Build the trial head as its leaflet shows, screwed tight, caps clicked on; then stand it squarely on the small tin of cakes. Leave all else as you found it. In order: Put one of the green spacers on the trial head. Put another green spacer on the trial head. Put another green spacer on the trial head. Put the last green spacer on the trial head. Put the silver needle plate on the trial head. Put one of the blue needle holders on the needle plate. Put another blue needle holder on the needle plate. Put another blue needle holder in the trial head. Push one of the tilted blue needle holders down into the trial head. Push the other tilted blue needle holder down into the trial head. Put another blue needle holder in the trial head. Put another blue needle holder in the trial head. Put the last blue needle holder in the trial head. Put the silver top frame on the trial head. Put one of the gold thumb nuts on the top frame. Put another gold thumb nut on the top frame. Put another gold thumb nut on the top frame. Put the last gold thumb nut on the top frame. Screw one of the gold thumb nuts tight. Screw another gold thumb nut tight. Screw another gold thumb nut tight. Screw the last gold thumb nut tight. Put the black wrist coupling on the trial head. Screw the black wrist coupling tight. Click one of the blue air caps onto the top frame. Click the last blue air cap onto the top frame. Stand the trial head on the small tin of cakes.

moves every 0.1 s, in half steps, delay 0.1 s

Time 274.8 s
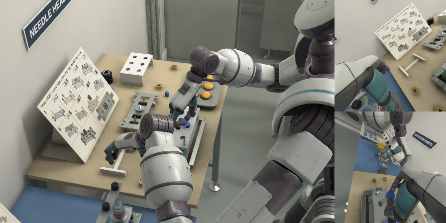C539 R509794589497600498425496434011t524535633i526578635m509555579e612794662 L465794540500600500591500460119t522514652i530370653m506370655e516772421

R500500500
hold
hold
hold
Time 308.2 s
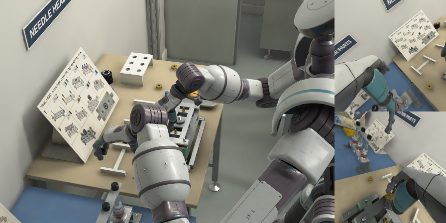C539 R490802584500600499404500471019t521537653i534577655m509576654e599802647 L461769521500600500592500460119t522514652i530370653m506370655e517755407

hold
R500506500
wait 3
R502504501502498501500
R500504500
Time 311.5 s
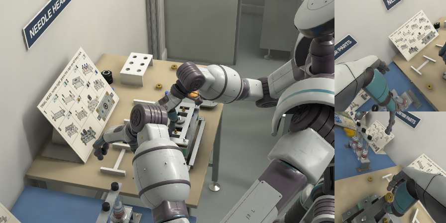C539 R490801584499600500404499471038t521529653i533587655m509587654e599802647 L461769521500600500592500460119t522514652i530370653m506370655e517755407

R499454509t500497500i500502500m500502500
R497460534i500503500m500503500
R497478564500498500500
R496498590
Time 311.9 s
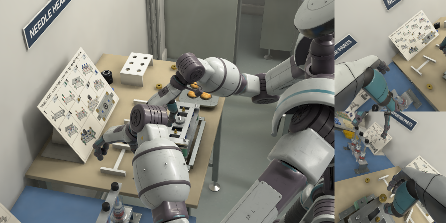C539 R490793588499600500405499470043t521526653i533589655m509590654e595799650 L461769521500600500592500460119t522514652i530370653m506370655e517755407

R495512607500498500500
R493518610
R493518607500498500500 L500500500
R494520605
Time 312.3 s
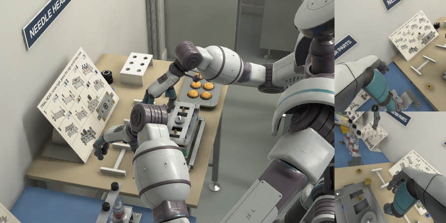C539 R488795611499600500405499469044t521526653i533590655m509590654e604793660 L461769521500600500592500460119t522514652i530370653m506370655e517755407

R494518608501498498500
R493518610e531478530
R493518610500498500500e527480525
R494518605500498500500e523480524
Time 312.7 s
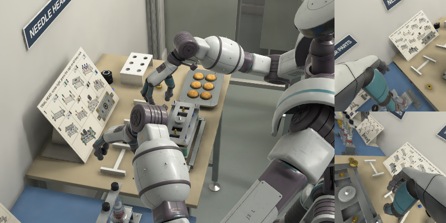C539 R487799635500600500405500467044t521526653i533590655m509590654e612788668 L461769521500600500592500460119t522514652i530370653m506370655e517755407

R494516608
R493518607502498501500
R493518607
R493518607500498500500
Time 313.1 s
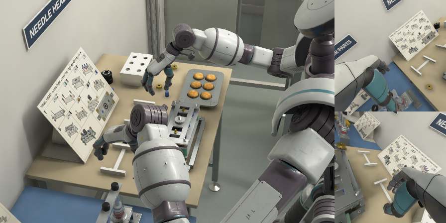C539 R485803658499600500406499466044t521526653i533590655m509590654e616783673 L461769521500600500592500460119t522514652i530370653m506370655e517755407

R494518608
R495520607
R494518605503498499500
R494516601
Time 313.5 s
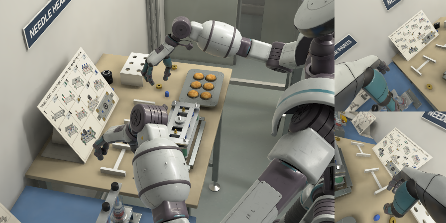C539 R484807679500600499406499465044t521526653i533590655m509590654e615779677 L461769521500600500592500460119t522514652i530370653m506370655e517755407

R494514591
R495512571500498500500
R497508548
R500504522
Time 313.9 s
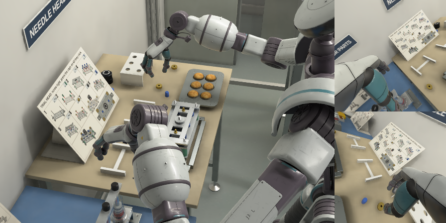C539 R482810700500600499407500463044t521526653i533590655m509590654e610774679 L461769521500600500592500460119t522514652i530370653m506370655e517755407

R500500504
hold
hold
hold
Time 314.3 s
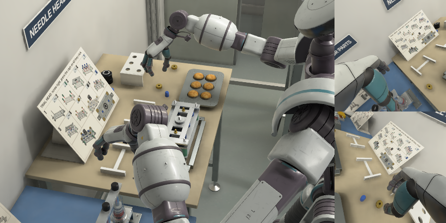C539 R482810701500600500407500463044t521526653i533590655m509590654e609774679 L461769521500600500592500460119t522514652i530370653m506370655e517755407

hold
hold
R500516500
R500536500
R501554498
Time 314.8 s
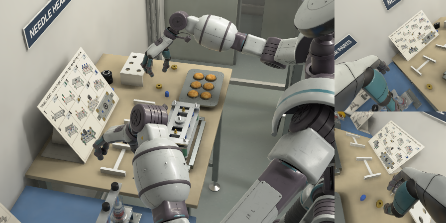C539 R482812702500600500407500463044t521526653i533590655m509590654e610774679 L461769521500600500592500460119t522514652i530370653m506370655e517755407

R501562498
R501564498
R503558499
R500544500502502501500
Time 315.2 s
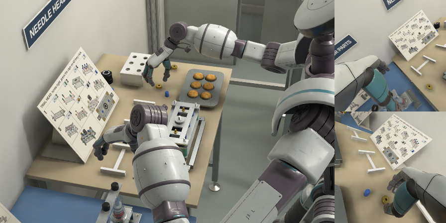C539 R482826701500600500407500463044t521526653i533590655m509590654e610778676 L461769521500600500592500460119t522514652i530370653m506370655e517755407

R501534498
R501516498
hold
hold
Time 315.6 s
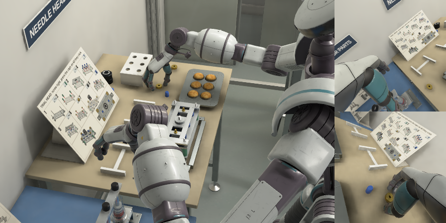C539 R483831701500600500407500464044t521526653i533590655m509590654e610781674 L461769521500600500592500460119t522514652i530370653m506370655e517755407

hold
Ri501500499
Rt500502500i501497499m500498500
Rt500505500i500494500m500495500
Rt500509500i500491500m500492500
Rt500512500i500489500m500490500
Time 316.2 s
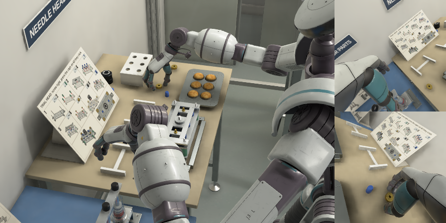C539 R483831701500600500407500464041t521527653i534587654m509588654e610780674 L461769521500600500592500460119t522514652i530370653m506370655e517755407

Rt500511500i500489500m500489500
Rt500511500i500491500m500489500
R498502499t500498500i500501500m500495500
Rt501504499i499497499m500500499
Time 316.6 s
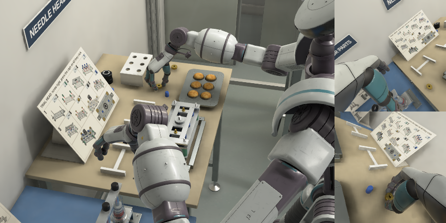C539 R483831701500600500407500464021t521535654i534577655m509576655e610780674 L461769521500600500592500460119t522514652i530370653m506370655e517755407

R499502502t501510497i499495498m500498498
Rt502516496i499492498m500496498
R500500500t502516496m500494498
Rt502516496i498491498
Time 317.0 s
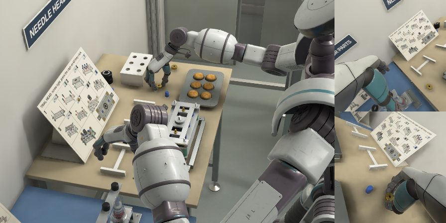C539 R483831701500600500407500464020t521536653i534576655m509576654e610780674 L461769521500600500592500460119t522514652i530370653m506370655e517755407

hold
hold
R500502500m499493497
hold
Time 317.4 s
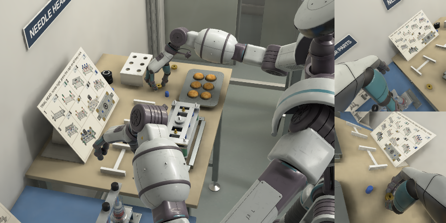C539 R483831701500600500407500464019t520536653i534576655m509576655e610781674 L461769521500600500592500460119t522514652i530370653m506370655e517755407

hold
R501482498
R502462489500502500500
R509450463500508500500
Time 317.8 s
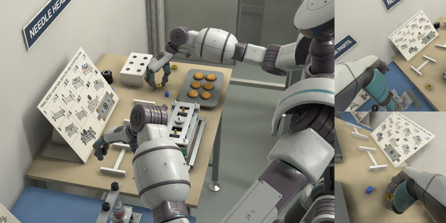C539 R483830701500600500407500464019t520536653i534576655m508575654e611780674 L461769521500600500592500460119t522514652i530370653m506370655e517755407

R521452435500516500500
R526452419500520500500
R526450415500520500500
R525454414498518499500
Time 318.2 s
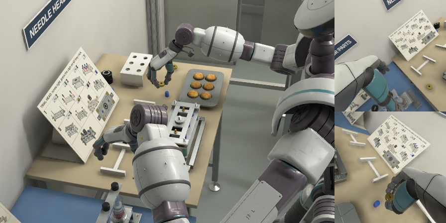C539 R487818686500600501403500476019t520536653i534576655m508575654e620781676 L461769521500600500592500460119t522514652i530370653m506370655e517755407

R525454414498518499500
R523454413497520501500
R525454414497520501500
R525452414498520499500
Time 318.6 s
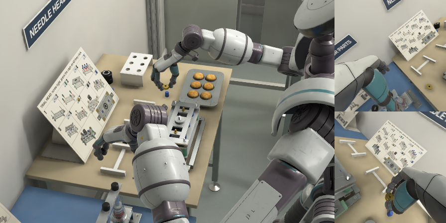C539 R493808667499600500400499490019t520536653i534576655m508575654e627783675 L461769521500600500592500460119t522514652i530370653m506370655e517755407

R526452412498520499500
R524454411500520500500
R525456414500518500500
R522460421499518497500
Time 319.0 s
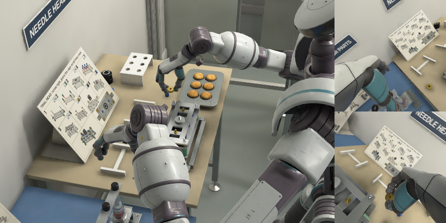C539 R498799651499600500400499504019t520536653i534576655m508575654e628786672 L461769521500600500592500460119t522514652i530370653m506370655e517755407

R518470431499516497500
R511498457
R504522483498502499500
R501522498
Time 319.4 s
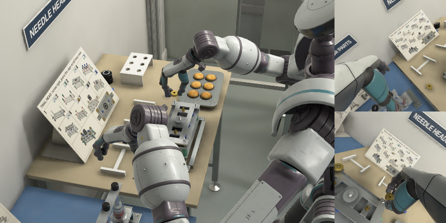C539 R502794636500600501401500515019t520536653i534576655m508575654e624789669 L461769521500600500592500460119t522514652i530370653m506370655e517755407

hold
hold
hold
hold
